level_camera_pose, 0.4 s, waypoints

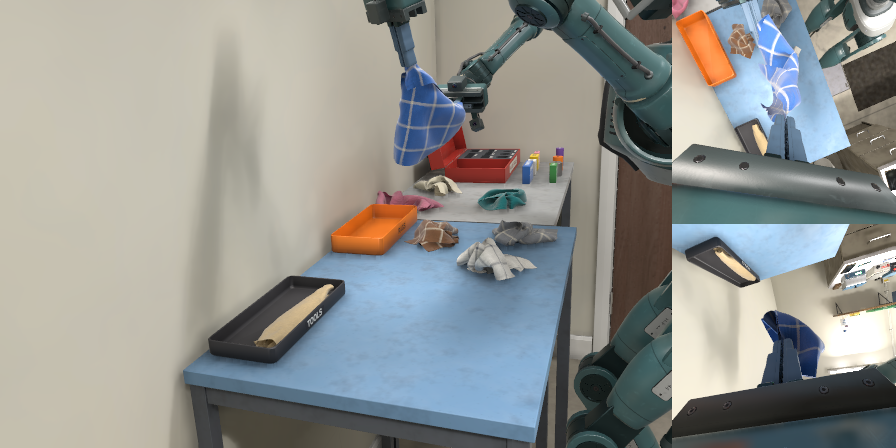R 208 173 1317, -47 32 -82, 87 1 -50, 2. L 123 45 1172, 23 96 18, 51 4 -86, 2. Base. Camera 499, -2 28 96, 100 7 0
R552543579453532418587501450002 L531511543523596518551504414002 B500500500

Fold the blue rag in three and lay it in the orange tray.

R550534582462556426589500454000 L528522538530591529564504423004
